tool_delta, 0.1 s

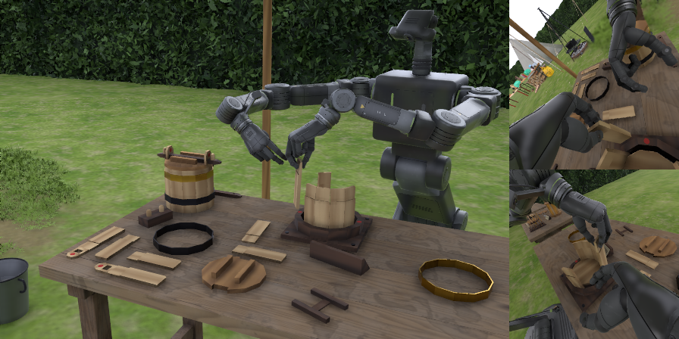R 82 432 1502, 71 67 22, 17 15 -97, 54, tips 15 12 125, 24 81 125, 6 82 126, -10 40 66, -21 39 59. L 131 418 1356, -7 100 -4, 99 7 10, 4, tips 15 -35 124, 24 -54 125, 7 -54 125, -10 -42 56, -22 -42 51. Base. Camera 638, 0 31 95, 100 0 0

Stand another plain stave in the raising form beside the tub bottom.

R500500500500500500501t500500500i500500500m500499500r500500500l500500500 L503502510495496499496t501489496i499505498m499506497r500500500l501500500 B500500500
